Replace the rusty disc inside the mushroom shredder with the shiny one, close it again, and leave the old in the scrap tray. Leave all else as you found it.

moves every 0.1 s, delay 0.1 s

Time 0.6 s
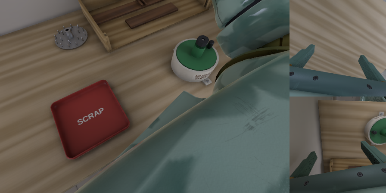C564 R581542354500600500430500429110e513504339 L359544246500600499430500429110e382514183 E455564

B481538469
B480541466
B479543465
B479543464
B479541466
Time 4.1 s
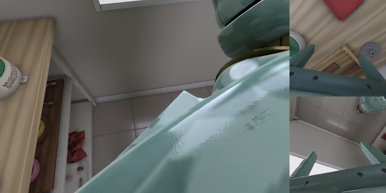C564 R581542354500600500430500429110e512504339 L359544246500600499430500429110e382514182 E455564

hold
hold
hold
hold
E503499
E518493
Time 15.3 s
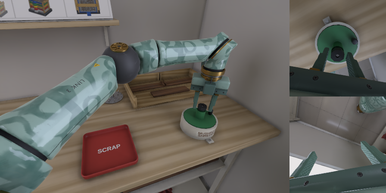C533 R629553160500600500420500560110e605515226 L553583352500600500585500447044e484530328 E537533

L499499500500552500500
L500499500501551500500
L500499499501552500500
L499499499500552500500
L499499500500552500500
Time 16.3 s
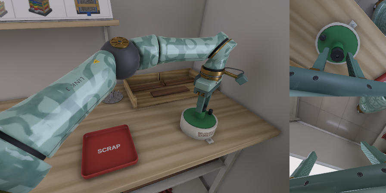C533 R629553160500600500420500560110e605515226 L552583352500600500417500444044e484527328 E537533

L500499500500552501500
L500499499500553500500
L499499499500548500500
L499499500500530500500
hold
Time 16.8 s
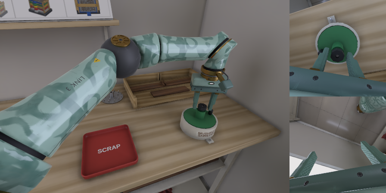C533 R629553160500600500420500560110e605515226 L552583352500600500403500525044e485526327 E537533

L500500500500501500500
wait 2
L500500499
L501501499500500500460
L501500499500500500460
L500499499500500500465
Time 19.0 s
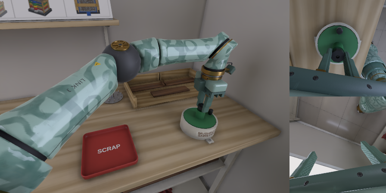C533 R629553160500600500420500560110e605515226 L552583352499600500536500407029e485529328 E537533

L500498498500448499500
L500498498500448499500
L500497498500448499500
L500497498500448500500
L500497498500447500500
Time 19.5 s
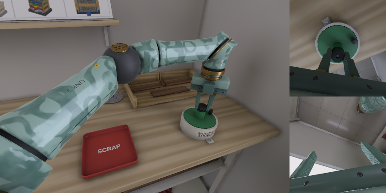C533 R629553160500600500420500560110e605515226 L553583352500600500598500479029e484530328 E537533

L500497498500448499500
L500497498500448500500
L500497498500448500500
L500497498500448499500
L500497498500449500500
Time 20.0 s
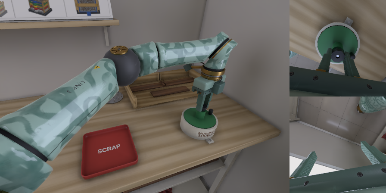C533 R629553160500600500420500560110e605515226 L553583352500600500577500564029e484532329 E537533

L501497498500448500500
L501497498500447499500
L501497498500448499500
L500496498499448499500
L501496498499452499500
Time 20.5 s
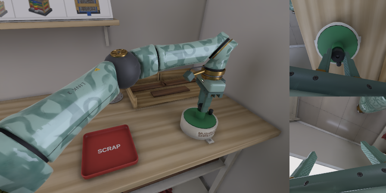C533 R629553160500600500420500560110e605515226 L553583352499600500489500599029e484534329 E537533

L501496498500470499500
L501496498500490499500
hold
hold
L501497499500523499515
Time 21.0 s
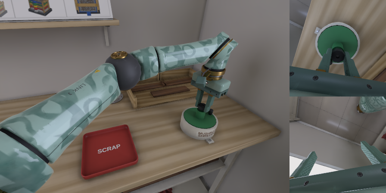C533 R629553160500600500420500560110e605515226 L553583352499600500445500584029e485535329 E537533

L501497499500545499500
L500499499500552500500
L499501500500552500500
L499501500500551500500
L499500500501551500500
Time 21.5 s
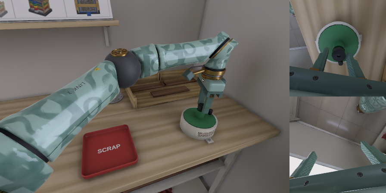C533 R629553160500600500420500560110e605515226 L553583352500600500524500597044e484533329 E537533

L500500500501552500500
L500499499500552500500
L499499500500552500500
L499499500501552500500
L499499499501551500500
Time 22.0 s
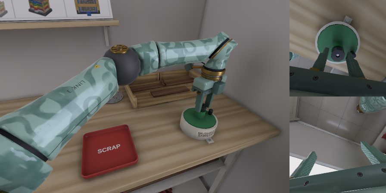C533 R629553160500600500420500560110e605515226 L553583352500600500594500533044e484530329 E537533

L500499500500551500500
L500499500500552500500
L500499499500552500500
L499500499501552500500
L500500500501551500500
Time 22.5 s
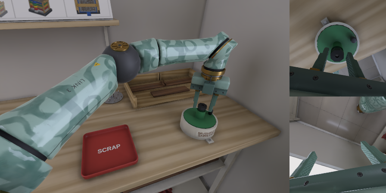C533 R629553160500600500420500560110e605515226 L553583352500600500580500440044e484529328 E537533

L500499500500552500500
L500499500500552500500
L499499500501552500500
L499499499501552500500
L500499499500552500500
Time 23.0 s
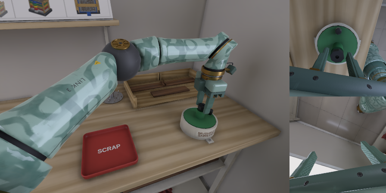C533 R629553160500600500420500560110e605515226 L553583352500600500504500400044e484527328 E537533

L500499500500551500500
L499499500500552500500
L499499499500552501500
L500499500501552500500
L500500500501552500500
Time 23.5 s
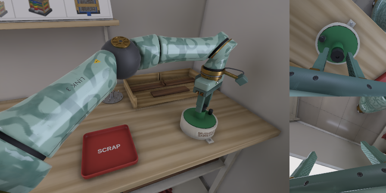C533 R629553160500600500420500560110e605515226 L553583352500600500413500450044e485526327 E537533

L499500500500551500500
L500499499500548500500
L500499499500530500500
hold
hold
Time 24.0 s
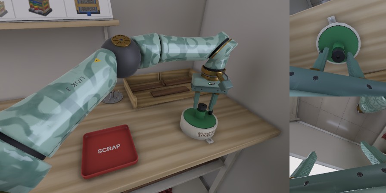C533 R629553160500600500420500560110e605515226 L553583352500600500403500524044e485526327 E537533

hold
L499499500500500500460
L499499500500500500460
L499499500500500500462
hold
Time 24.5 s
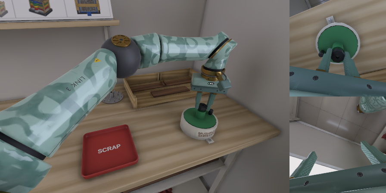C533 R629553160500600500420500560110e605515226 L553583352500600500403500524029e485526327 E537533

L500499500500488500500
L500499500500467500500
L500499500500453500500
L500499500500449500500
L500499499500448500500e499506502
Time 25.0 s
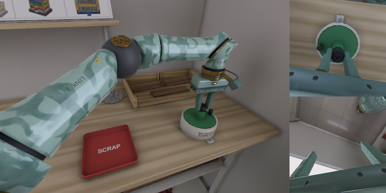C533 R629553160500600500420500560110e605515226 L553583352500600500407500463029e485526327 E537533

L500499499500448500500
L500499499500448499500
L500499499500449499500
L499498499499448500500
L499498499499448499500
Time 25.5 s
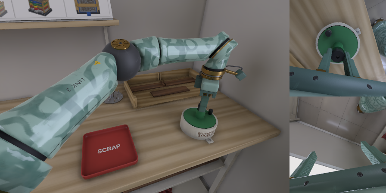C533 R629553160500600500420500560110e605515226 L553583353499600500480500402029e485528328 E537533

L499498499500448499500
L499498499500448499500
L500498498500448499500
L500498498500448499500
L500498498500449499500
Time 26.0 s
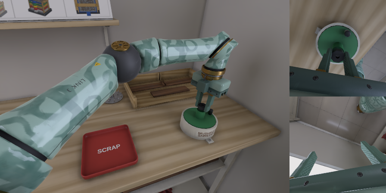C533 R629553160500600500420500560110e605515226 L553583353499600500571501429029e485529328 E537533

L499498498500448499500
L500498498500448499500
L500498498500448499500
L500497498500448499500
L500497498500448499500
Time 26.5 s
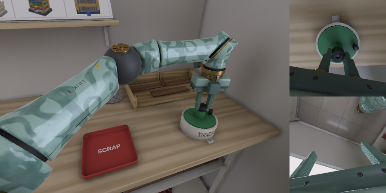C533 R629553160500600500420500560110e605515226 L553583353499600500599501510029e485530328 E537533

L500497498501448499500
L500497498501448499500
L500497498500449499500
L501497498501449499500
L501497498501448499500
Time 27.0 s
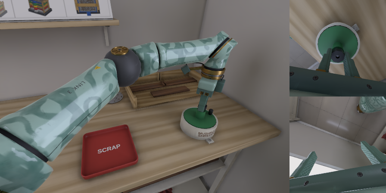C533 R629553160500600500420500560110e605515226 L552583352499600499546501589029e485532328 E537533

L501497498501448499500
L501497499501448499500
L501497499501448499500
L501497499501460500500
L501497499501481500500
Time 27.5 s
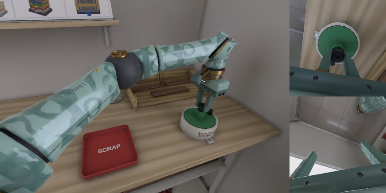C533 R629553160500600500420500560110e605515226 L552583352500600499449501586029e485535329 E537533

hold
L500497499501500500500
hold
hold
L501497499501522500515
L501498499501544500500
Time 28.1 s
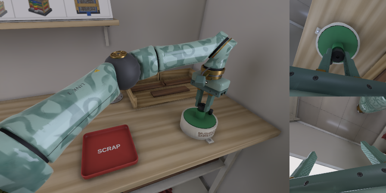C533 R629553160500600500420500560110e605515226 L553583352500600499457501590034e485534329 E537533

L500498499501552500500
L499500500501552500500
L499501501501552500500
L499501500500552500500
L500500500500552500500
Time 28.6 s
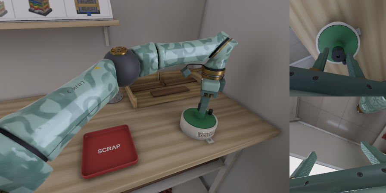C533 R629553160500600500420500560110e605515226 L553583352500600500552500585044e484532329 E537533

L500499500501552500500
L499499500501551500500
L499499500500552500500
L500499499500552500500
L500499499501551500500
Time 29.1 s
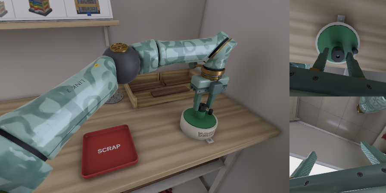C533 R629553160500600500420500560110e605515226 L553583352500600500600500503044e484530328 E537533

L499499500501551500500
L499499500500552500500
L500499500500553500500
L500499499500552500500
L499499499501551500500
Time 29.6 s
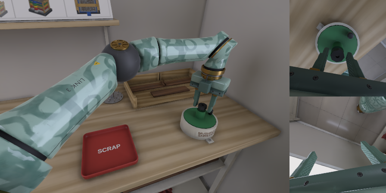C533 R629553160500600500420500560110e605515226 L553583353500600500557500418044e484528328 E537533

L500499499501551500500
L500500500500552500500
L500500500500552500500
L500499500500552500500
L499499500501551500500
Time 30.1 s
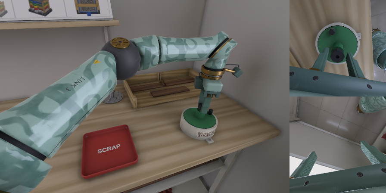C533 R629553160500600500420500560110e605515226 L553583353500600500463500407044e485527327 E537533

L499499499501552500500
L499499499500552501500
L500499500500552501500
L500500500500552500500
L499500500500552500500
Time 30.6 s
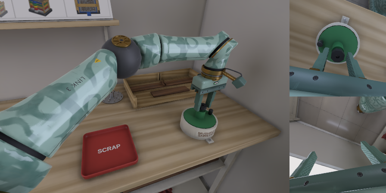C533 R629553160500600500420500560110e605515226 L553583352500600500402500480044e485526327 E537533

L499499500500548500500
L500499499500530500500
hold
hold
hold
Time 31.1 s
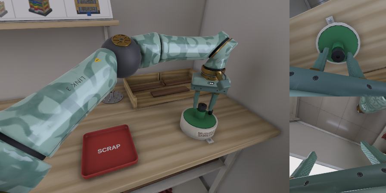C533 R629553160500600500420500560110e605515226 L553583352500600500403500526044e485525327 E537533

hold
hold
L499499499
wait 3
L499499500500500500460
L499499500500500500460
L500499500500500500471
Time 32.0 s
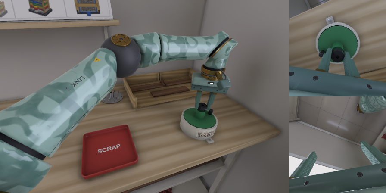C533 R629553160500600500420500560110e605515226 L552583352500600500403500526029e485525327 E537533

hold
L500499500500489500500
L500499500500467500500
L500499500500453500500
L499499500500449500500
L499499500500448500500
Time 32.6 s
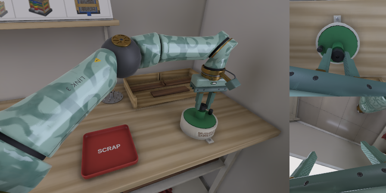C533 R629553160500600500420500560110e605515226 L553583352500600500401500484029e485525327 E537533

L499499500500447500500e498506502
L499499500500448499500
L499498500500448499500
L499498499500448500500
L499498499500448500500
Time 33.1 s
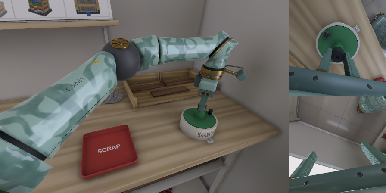C533 R629553160500600500420500560110e605515226 L553583352500600500468500405029e484528328 E537533

L498498499500447499500
L498498499499448499500
L498498499499448500500
L498498498499449500500
L499498498499449499500
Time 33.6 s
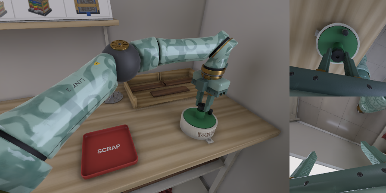C533 R629553160500600500420500560110e605515226 L553582353500600500563501422029e484529328 E537533

L499498498499448499500
L499498498499447499500
L499497498499448499500
L499497498500449499500
L499497498500448499500
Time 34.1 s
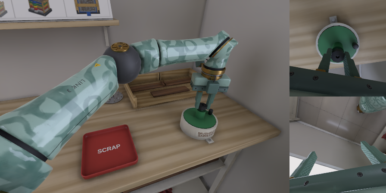C533 R629553160500600500420500560110e605515226 L552582353499600500600501509029e485530328 E537533

L499497498500448499500
L500497498500448499500
L500497498500448499500
L500497498501449499500
L500497498501449499500
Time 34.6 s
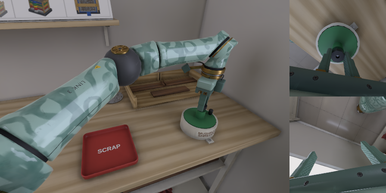C533 R629553160500600500420500560110e605515226 L552582353499600499546501589029e485532328 E537533

L500497499501448499500
L500497499501448499500
L500496499501448499500
L500496499501460499500
L500496499501481500500
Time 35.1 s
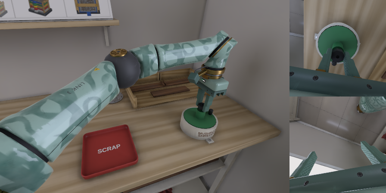C533 R629553160500600500420500560110e605515226 L552582352500600499460500592029e484534329 E537533

hold
hold
L500497499501522500515
L500497499501545500500
L500498499501553500500
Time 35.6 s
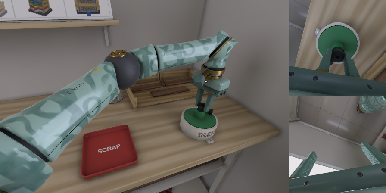C533 R629553160500600500420500560110e605515226 L552582352500600500466500594042e484533329 E537533

L500501500500553500500
L499502501500552500500
L499501500501552500500
L499500499501553500500
L499499500501553500500
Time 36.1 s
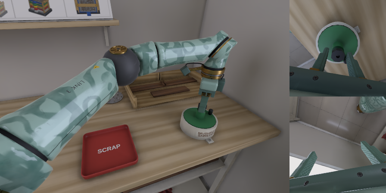C533 R629553160500600500420500560110e605515226 L552582352500600500552500585044e484531329 E537533

L500499500500552500500
L500500500500552501500
L500499500501553500500
L499499499501552500500
L499499499500552500500
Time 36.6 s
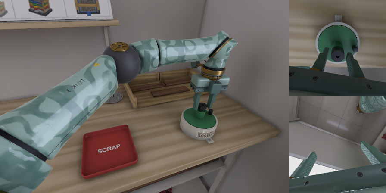C533 R629553160500600500420500560110e605515226 L552582353500600500600500491044e484529328 E537533

L500499500500553500500
L500499500500553500500
L499499500501552500500
L500499499501552500500
L500499499500553500500
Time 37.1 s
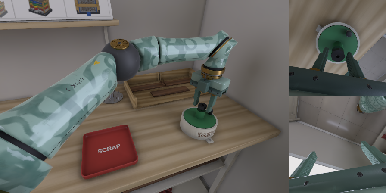C533 R629553160500600500420500560110e605515226 L552582353500600500546500411044e484527328 E537533

L500500500500552500500
L499500500500553500500
L499499500501552500500
L499499499501553500500
L500499499500553500500
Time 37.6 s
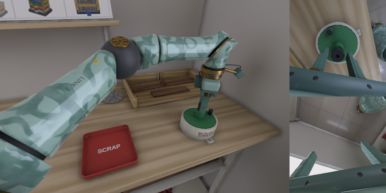C533 R629553160500600500420500560110e605515226 L552582353500600500450500413044e484526327 E537533

L500499500500552501500
L500499500500552501500
L500500499500553500500
L499500500500553500500
L499499500500549500500
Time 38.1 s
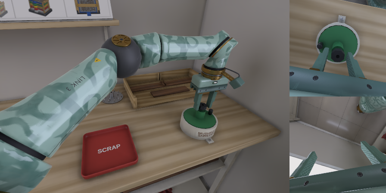C533 R629553160500600500420500560110e605515226 L553582352500600500400500495044e485525327 E537533

L500499499500530500500
hold
L499499500500501500500
hold
hold
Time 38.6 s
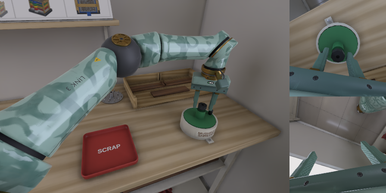C533 R629553160500600500420500560110e605515226 L553582352500600500405500532044e485525327 E537533

L500500500500500500460
L500500500500500500460
L499500500501500500470
hold
L499500500500496500500
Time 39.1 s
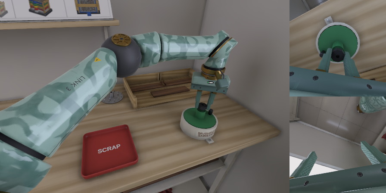C533 R629553160500600500420500560110e605515226 L552582353500600500405500532029e485525327 E537533

L500500499499478500500
L500500499500458500500
L500500499500449500500
L499499499499448499500
L499499499500448499500e498506504
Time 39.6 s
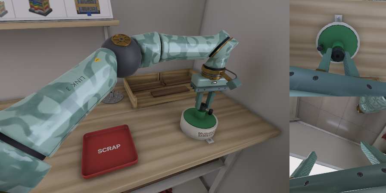C533 R629553160500600500420500560110e605515226 L553582353500600500405500469029e485525327 E537533

L499499499500448500500
L500499499500447500500
L500499499500447499500
L500499499500447499500
L499499499499447499500
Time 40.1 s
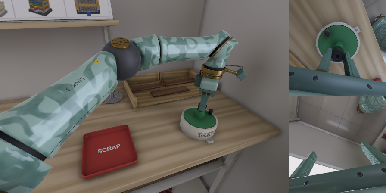C533 R629553160500600500420500560110e605515226 L553582353500600500474500403029e485527328 E537533

L499499499499447499500
L500499499499448500500
L500499499499448499500
L500498499499447499500
L500498499499448499500
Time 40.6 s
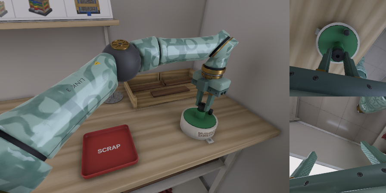C533 R629553160500600500420500560110e605515226 L552582353499600500568501426029e485529328 E537533

L500498499500448499500
L500498499500447499500
L500498499500448499500
L500498499500447499500
L500498499500448498500
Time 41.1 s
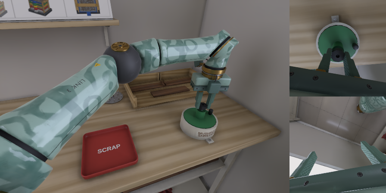C533 R629553160500600500420500560110e605515226 L552582353499600500599501517029e485530328 E537533

L500498499500448499500
L500498499500447499500
L500498499500447499500
L500497499500447499500
L500497499501448499500
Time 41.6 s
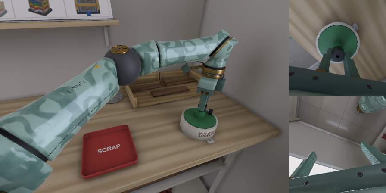C533 R629553160500600500420500560110e605515226 L553582352499600499539501592029e485532328 E537533

L500497499501447499500
L500497499500448499500
L500499499500451500500
L500500499499469500500
hold
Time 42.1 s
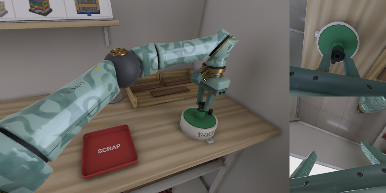C533 R629553160500600500420500560110e605515226 L553581353500600500454500589029e485533329 E537533

L499500499500499500500
hold
hold
L499488499
L498477501500501500500
